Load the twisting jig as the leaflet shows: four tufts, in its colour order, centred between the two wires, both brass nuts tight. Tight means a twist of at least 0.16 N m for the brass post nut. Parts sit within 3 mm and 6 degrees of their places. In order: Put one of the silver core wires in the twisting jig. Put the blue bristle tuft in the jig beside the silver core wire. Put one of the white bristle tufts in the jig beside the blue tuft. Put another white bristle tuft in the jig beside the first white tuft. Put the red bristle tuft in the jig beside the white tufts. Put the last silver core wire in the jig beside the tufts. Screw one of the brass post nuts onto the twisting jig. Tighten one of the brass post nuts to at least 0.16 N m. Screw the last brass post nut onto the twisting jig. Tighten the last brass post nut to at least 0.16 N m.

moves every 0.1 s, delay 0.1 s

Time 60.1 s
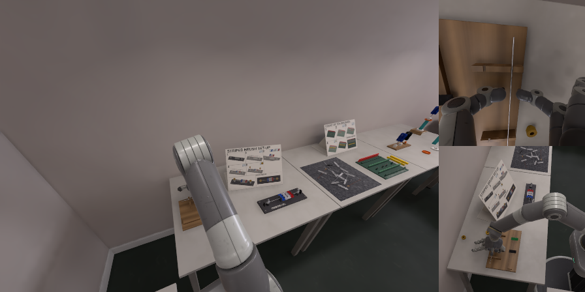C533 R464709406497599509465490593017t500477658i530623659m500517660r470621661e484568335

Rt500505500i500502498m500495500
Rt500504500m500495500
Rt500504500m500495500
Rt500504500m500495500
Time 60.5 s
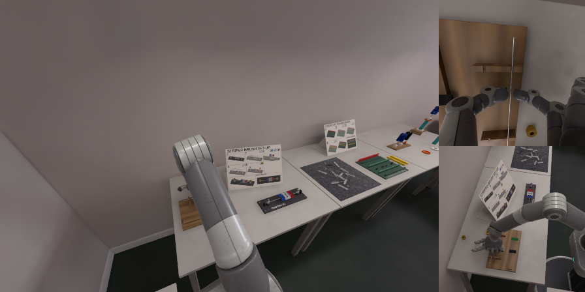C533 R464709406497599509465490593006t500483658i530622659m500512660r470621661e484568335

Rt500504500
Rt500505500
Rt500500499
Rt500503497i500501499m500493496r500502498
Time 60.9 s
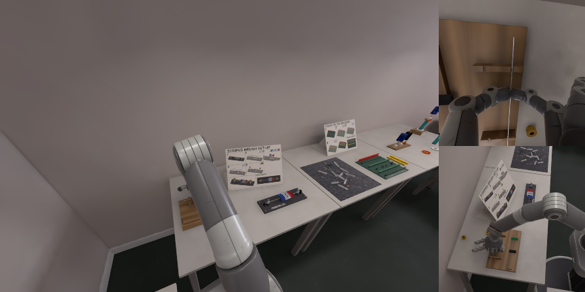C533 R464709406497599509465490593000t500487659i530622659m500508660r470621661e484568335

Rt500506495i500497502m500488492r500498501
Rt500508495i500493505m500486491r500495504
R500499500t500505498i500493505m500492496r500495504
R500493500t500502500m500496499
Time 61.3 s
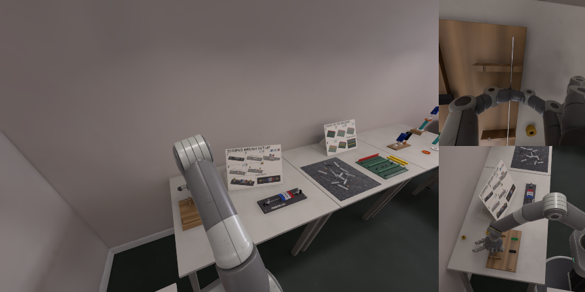C533 R464709406497599510465490593000t500489656i530613667m500504658r470614666e484568335

R502484499t500500501i500504497m500499500r500502498
R509472497i500508494r500504497
R519466496i500509493r500505496
R533471493
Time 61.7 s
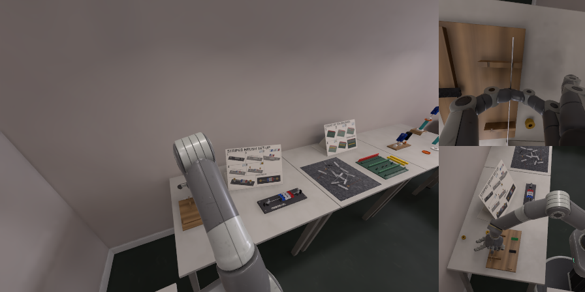C533 R466702406497599510465490593000t500489657i530610669m500504659r470612668e486563331

R546481490
R552491490i500507495r500504497
R554497490
R554500491
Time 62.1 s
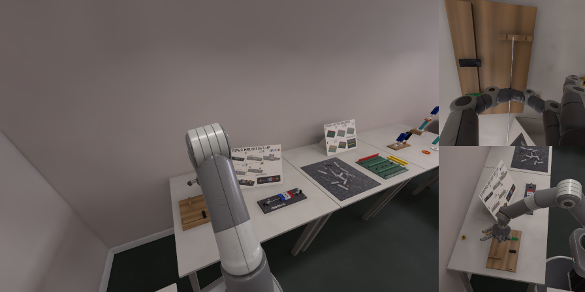C533 R487692401496599510465489593000t500489657i530614666m500504659r470615665e501553326

R554500492
R554500493
R554500495
R555500497
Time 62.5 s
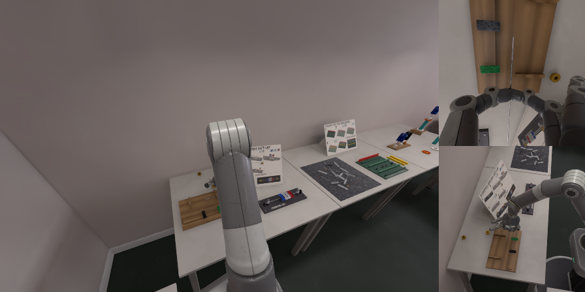C533 R511692398496599510465489593000t500489657i530617664m500504659r470618663e513550326

R555500497
R555500498
R555500499t500502500m500497499r500501499e522502504
R554500500
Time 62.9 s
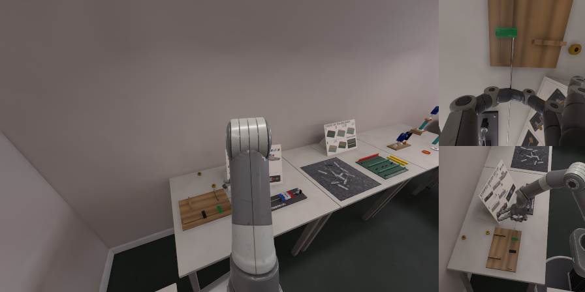C533 R535692397496599510465490593000t500489657i530617664m500504659r470618663e524550327

R554500501
R555500502
R555500503
R555500504
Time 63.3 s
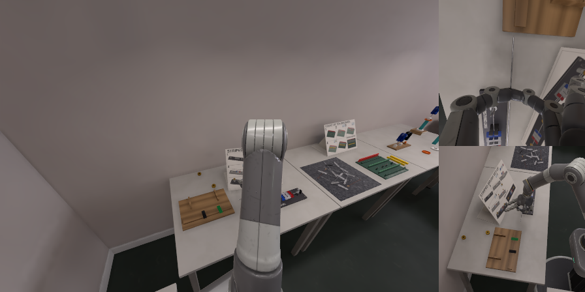C533 R557692398496599509465490593000t500489657i530617664m500504659r470616664e533552329

R554500506
R554500508
R553502508
R547506507
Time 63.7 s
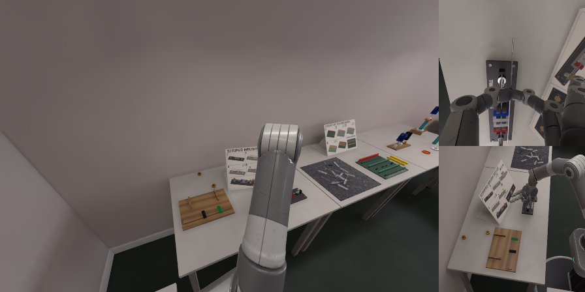C533 R584693401496600509465490593000t500489657i530617664m500504659r470616665e548559334

R539510507
R523510505
R509508502
R502504500
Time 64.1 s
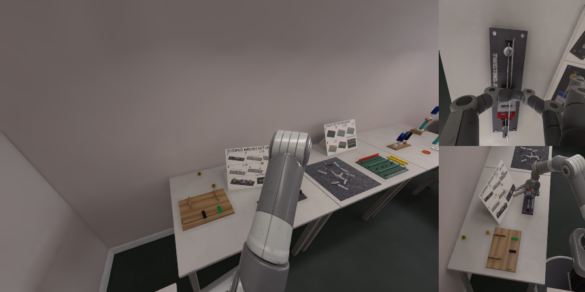C533 R598697404496600509465490593000t500489657i530617664m500504659r470616665e554565337

hold
hold
hold
R499504498
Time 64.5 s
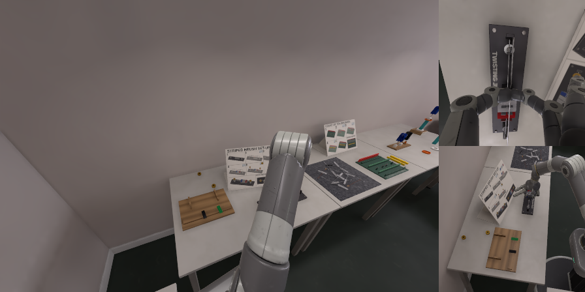C533 R598697404496599509465490593000t500489657i530617664m500504659r470616665e555565337

R500509497
R500512498
R500512499
R500511499
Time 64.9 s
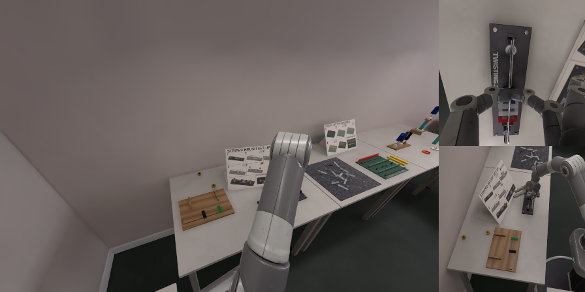C533 R598701403496599509465490593000t500489657i530617664m500504659r470616665e556566339

R500509500
R500505500
hold
hold
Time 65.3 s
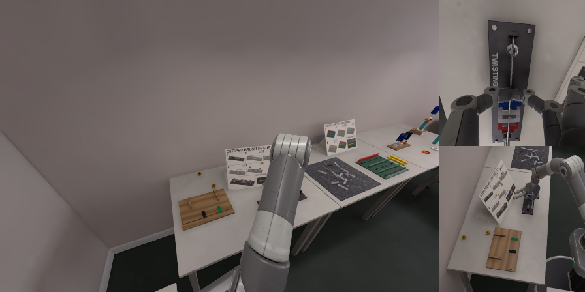C533 R598705403496600509465490593000t500489657i530617664m500504659r470616665e557568339

hold
Rt500501500i500501499m500498499r500501499
Rt500501500i500501500m500499500r500501500
Rt500498500m500502500r500501500
Rt500497500m500503500
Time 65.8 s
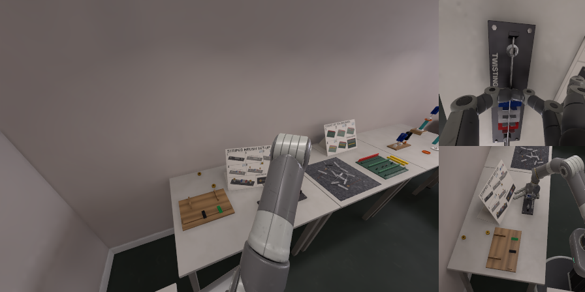C533 R598705403496599509465490593000t500489658i530616664m500504660r470615665e557568339

Rt500495500i500501500m500505500
Rt500491501i500502498m500510500r500502498
Rt500494500i500504497m500510500r500506495
Rt500497500i500505496r500506495
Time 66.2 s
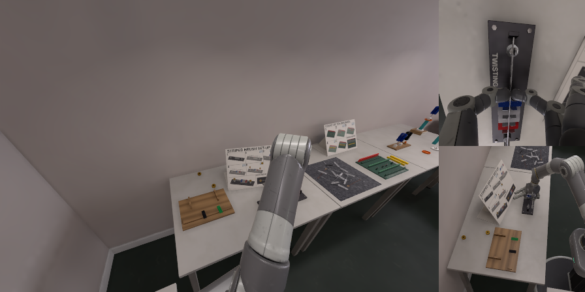C533 R598705403496599509465490593006t500483658i530617664m500512660r470616665e557568339

Ri500508493r500505496
Rr500505496
Rr500505496
hold
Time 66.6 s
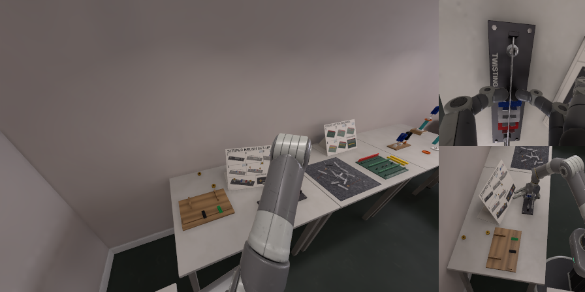C533 R598705403496599509465490593012t500481658i530623658m500517660r470621661e557568339

hold
R500487500
R500474500
R499466500
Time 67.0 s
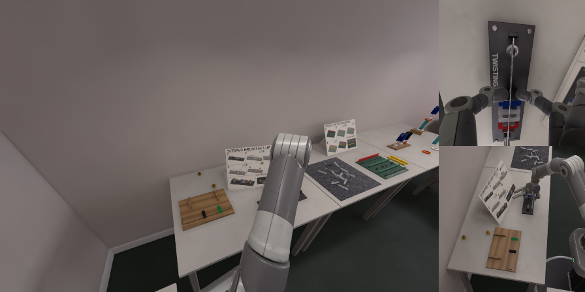C533 R598701403497599510465490593013t500481658i530624657m500517660r470624657e555565337

R500467500
R500479500
hold
R500500500
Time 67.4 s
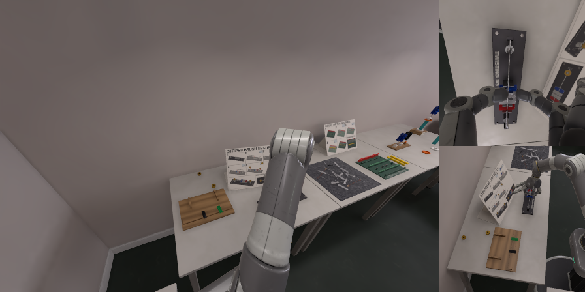C533 R598689403497599510465490593013t500481658i530625657m500517660r470624657e553560334

hold
Rt500499501m500500501
Rt500491509m500508508
Rt500472519m500531519
Rt500445520m500550519
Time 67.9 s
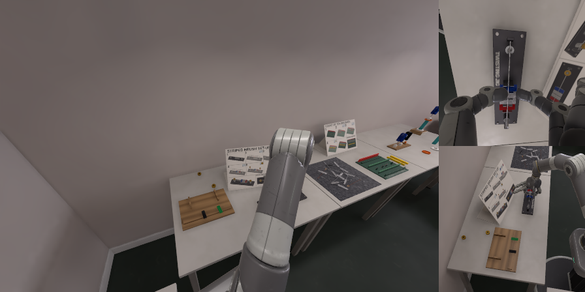C533 R598690403497599509465490593022t500476663i530625657m500522666r470624657e553560334

Rt500439510m500556509
Rt500458501m500538500
Rt500479496m500524496
Rt500489496
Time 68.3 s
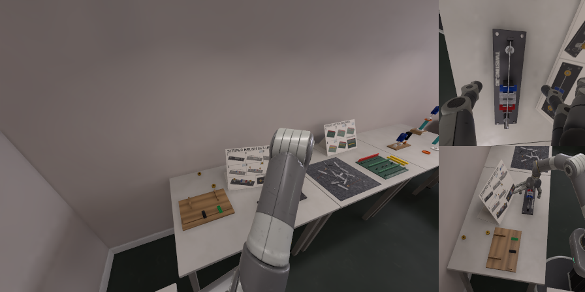C533 R598690403496599509465490593143t500416679i530625657m500582680r470624657e553560334

hold
R499499500t500499498m500496499
R494495500500498500500t500509499m500488500
R487492501500496500500t500511499m500488500
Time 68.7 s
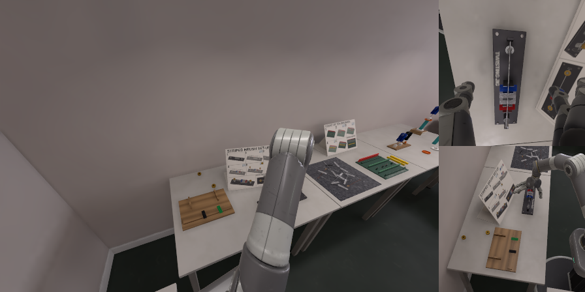C533 R598690403496599509465490593152t500410676i530625657m500588678r470624657e553560334

R478493501499495499500t500511500m500488500
R471495502499494499500t500508500m500488500
R466497503499493500500t500506500m500488500
R464499502499492500500t500506500m500488500
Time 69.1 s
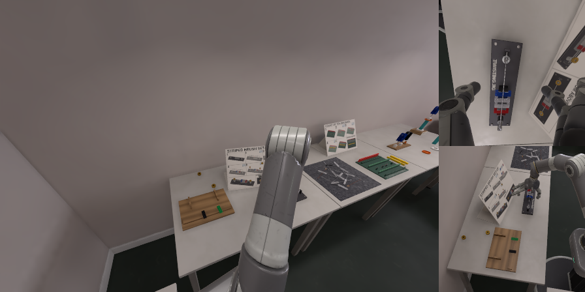C533 R587686403497600508457491590122t500424676i530625657m500569678r470624657e547556332

R463499502499492500500t500507500m500488500e481494499
R462500502499492500500t500508500m500488500
R462500502499492500500t500509499m500488500
R464500501499492499500t500509499m500488500
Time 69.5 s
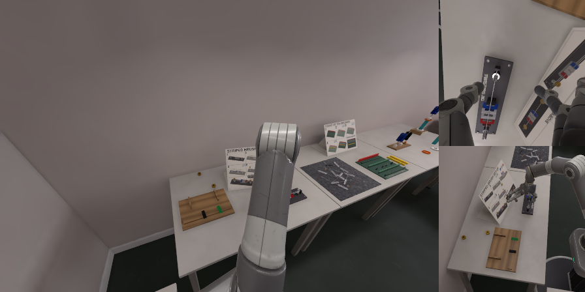C533 R573686404496600507448492585102t500431676i530625657m500556678r470624657e541554331

R463500501499492499500t500509500m500488500
R462500501499492500500t500509500m500488500
R462500501499492500500t500510500m500488500
R463500500499492500500t500510500m500495500
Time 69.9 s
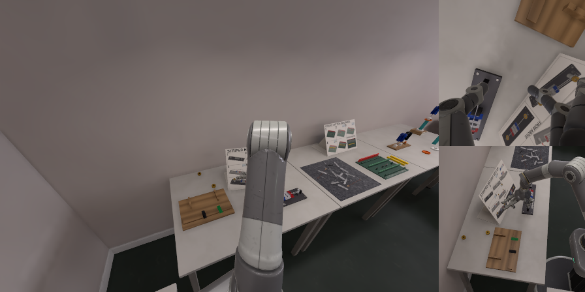C533 R554686404496600505436494577075t500442676i530625657m500540678r470624657e532552330

R462499500499492500500t500511500m500495500
R462500501499492500500t500512500
R463500502500492499500t500512500m500497500
R463500503500492499500t500512500
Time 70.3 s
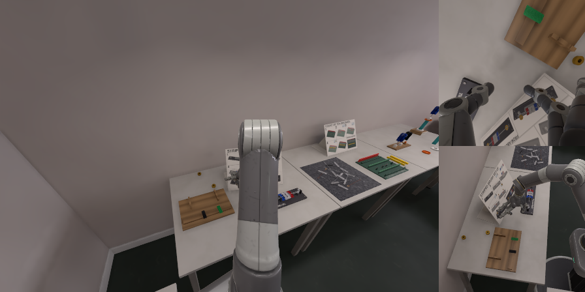C533 R537686405496600503427495568056t500455676i530625657m500534678r470624657e526551329

R463500505499492500500t500502499i500499501m500495499
R464500508499492500500t500505498i500495504m500488497r500496503
R465500512499492500500t500501500i500500499m500499500r500500499
R465500515500492499500t500507499i500498501m500495499r500498502
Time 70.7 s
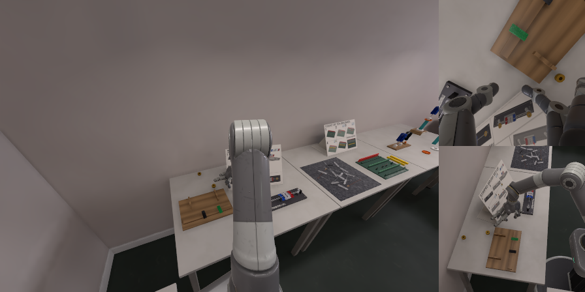C533 R521686407497600502419496559041t500462675i530622659m500526677r470622659e520553331

R467500519500492499500t500503501i500503497m500507502r500503498
R470500522500492500500m500505501
R473500525500492500500i500502499
R476501527500492499500
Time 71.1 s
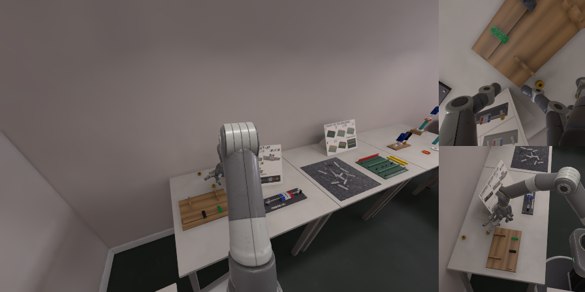C533 R507686416498600501412498548042t500465676i530624657m500531678r470625657e515559337

R476503528500492499500m500501500
R478507529500492500500
R480513527500492500500
R483519523500492499500
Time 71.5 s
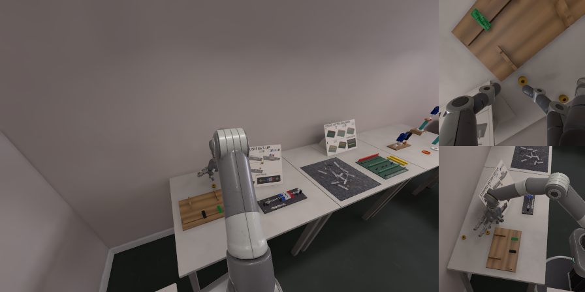C533 R497689429499600500407499537043t500465676i530624657m500532678r470625657e510569346

R488522515500493499500
R494522509501495500500
R498517504501496500500
R499511501
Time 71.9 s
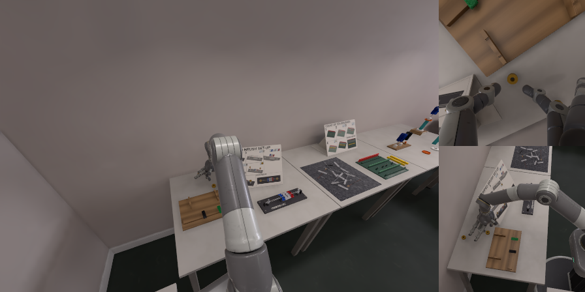C533 R492698435500600499404500528043t500465676i530624657m500532678r470625657e508578352

R499505500i500500499
hold
Ri500501499
hold
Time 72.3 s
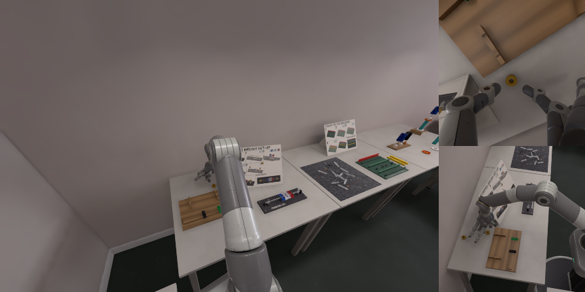C533 R492700435500600500404500527044t500465676i530624657m500532678r470625657e508579353

R500501500
R500505500500499501500
R500511499
R500516499
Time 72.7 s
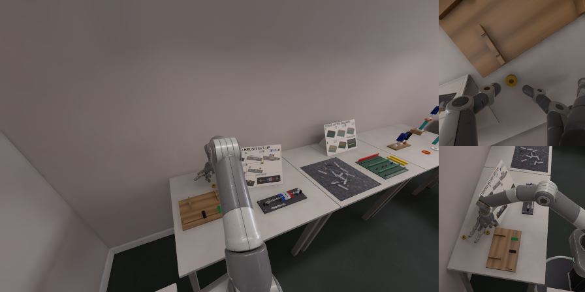C533 R492702435500600500403500526044t500465676i530625656m500532678r470625657e508580353

R499518499
R500515500501500500500
R500512500
R500507500
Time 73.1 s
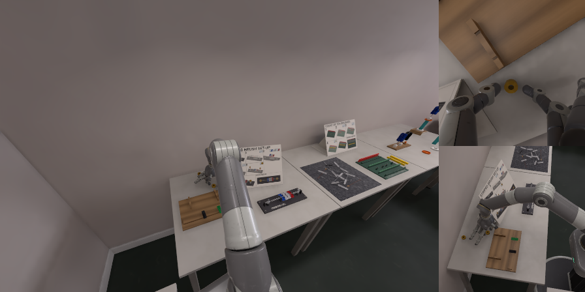C533 R492708434500600500403500526044t500465676i530625657m500532678r470625657e508582355

hold
hold
Rt500504500m500496500
Rt500511500m500489500
Rt500503499i500499501m500495499r500499501
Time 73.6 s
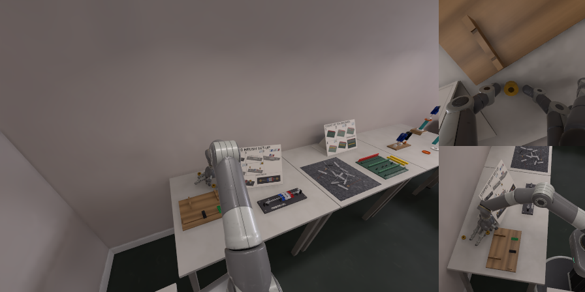C533 R492710434500600500403499526040t500467676i530625657m500530678r470625657e508583355

Rt500502500i500500501m500498500r500500499
Rt500505500m500496500
Rt500504500r500501499
Rt500505500
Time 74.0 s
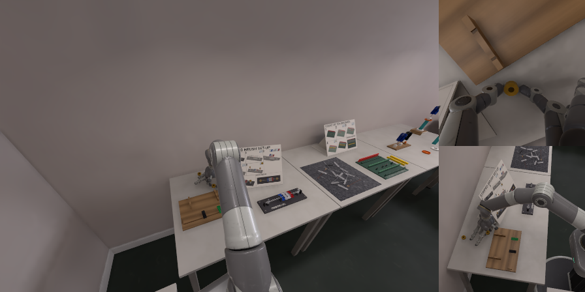C533 R492710434500600500403499526028t500473676i530625657m500524678r470621660e508583355

Rt500502499m500496498r500503497
Rt500506498i500497502m500489496r500499501
Rt500510496i500493506m500483493r500495504
Ri500491507m500484494r500493506
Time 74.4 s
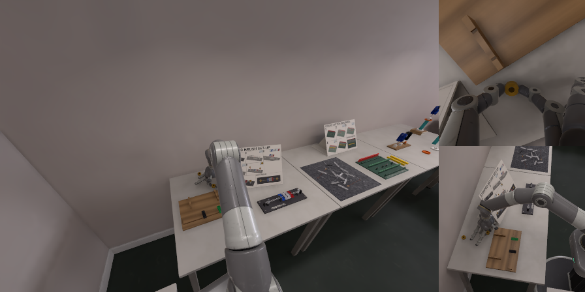C533 R492710434500600500403499526024t500474676i530618663m500522677r470619662e508583355

Rt500511496i500493505m500484494r500492506
Ri500494504r500492506
Rr500493505
Ri500501499
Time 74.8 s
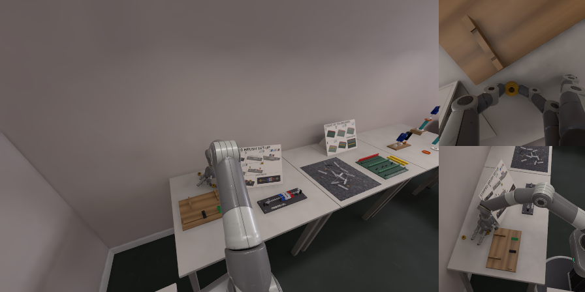C533 R492710434500600500403499526023t500475675i530606671m500522677r470611668e508583355

R500498500
R500490500500499500500
R501479499500498500500
R507467496500496500500
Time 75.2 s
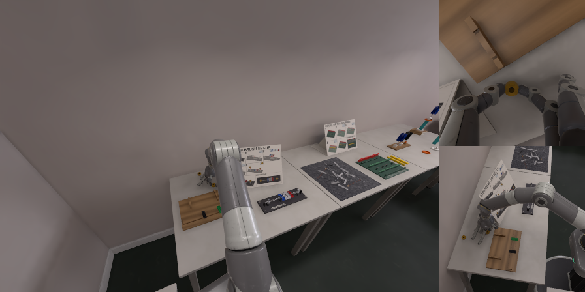C533 R492705434499600501403499524023t500475675i530603673m500522677r470608670e509581354

R514461493500494500500
R527464488500492500500
R538472483499491500500
R546483480499492500500
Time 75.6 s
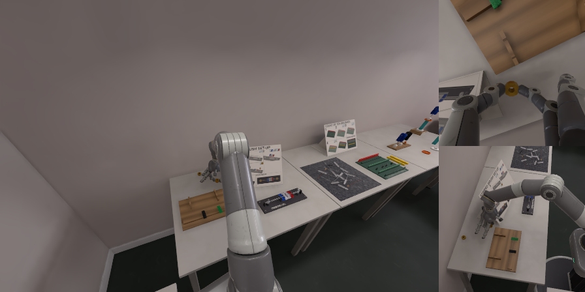C533 R503690429499600501401499513023t500475675i530603673m500522677r470608670e516568346

R549493478499492500500e522481485
R550498477499491499500
R550499478499491499500
R550500478499492500500
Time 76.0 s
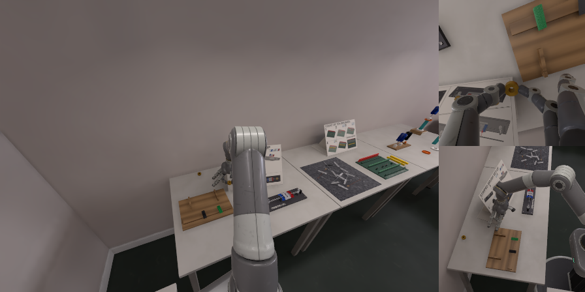C533 R525688420500600500400500499023t500475675i530603673m500522677r470608670e527560340

R550500478500492500500
R549500478500492500500
R549499478499492499500
R550500478499491499500
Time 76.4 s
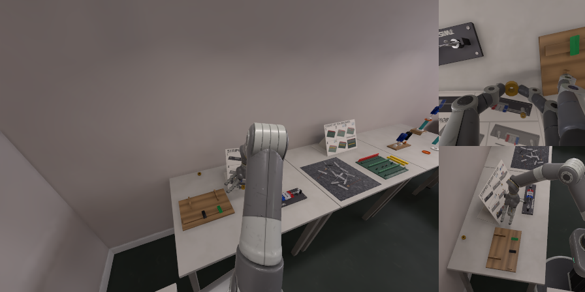C533 R544689411499600501401499488023t500475675i530603673m500522677r470608670e535557336

R550500477500491500500
R550500477500492500500
R548501478499492499500
R543503481499493499500
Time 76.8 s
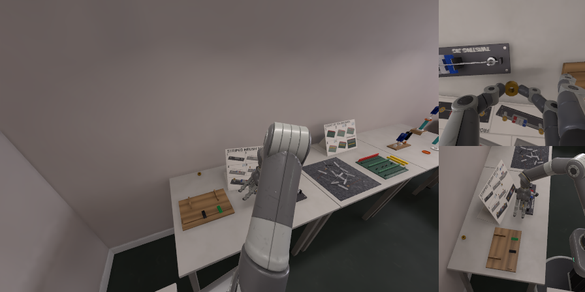C533 R569689400500600500404500473023t500475675i530603673m500522677r470608670e548555329

R537505484500494500500
R524506489500496500500
R511506495
R502503499500499499500
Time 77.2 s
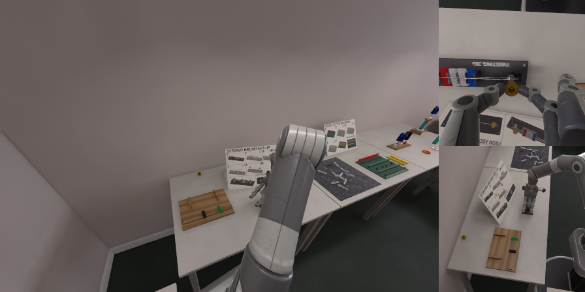C533 R580691395500600500406500467023t500475675i530603673m500522677r470608670e554556327

hold
hold
R500504500
R500508500
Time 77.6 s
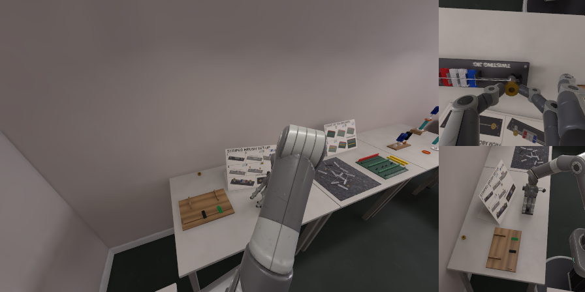C533 R581692395500600500406500466023t500475675i530603673m500522677r470608670e554556328

R500509500
R500508500
R500507500
R500506500
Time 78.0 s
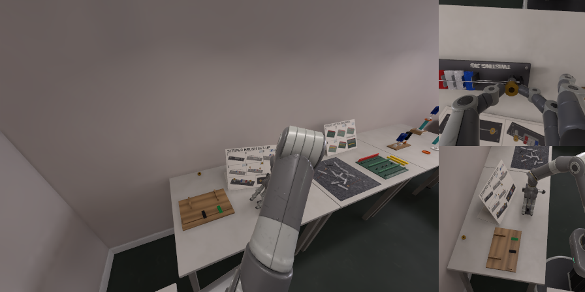C533 R581696395500600500406500466023t500475675i530603673m500522677r470608670e555557329

R500504500
hold
hold
R501501499500521500500
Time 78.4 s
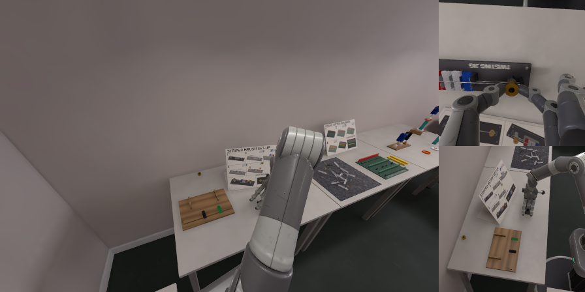C533 R580697396500600500406500466023t500475675i530603673m500522677r470608670e556558330

R501501499500543500500
R501501500500550500500
R501501500500551500500
R501501499500551500500
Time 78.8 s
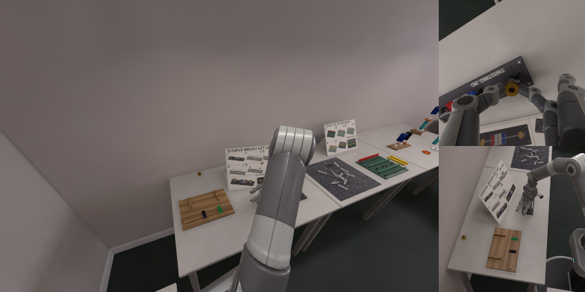C533 R581697396500600500407500536023t500475675i530603673m500522677r470608670e550558333

R500501499500551500500
R501501499500551500500e480503510
R500501500500550500500
R500501500500550500500
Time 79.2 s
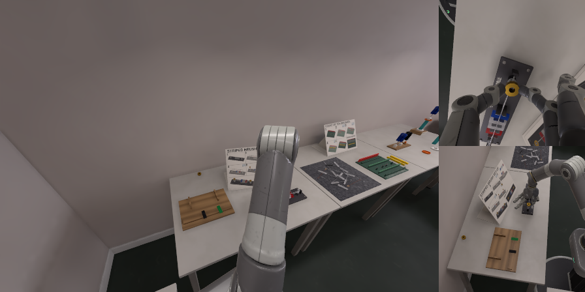C533 R581697396500600500450500587023t500476675i530603673m500522677r470608670e544559335

R501501499500551500500
R500501499499551500500
R500501500499550500500
R501501499500550500500
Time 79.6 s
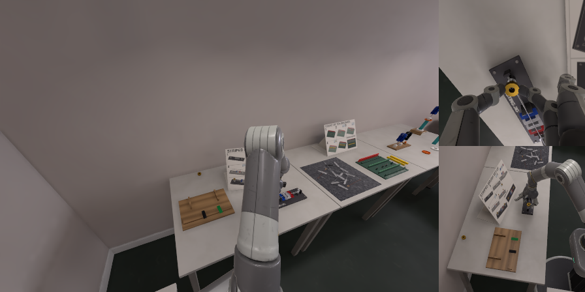C533 R581697395500600500534500594023t500475675i530603673m500522677r470608670e534561340

R501501499500550500500
R500501499500551500500
R500501499500551500500
R500501499500550500500
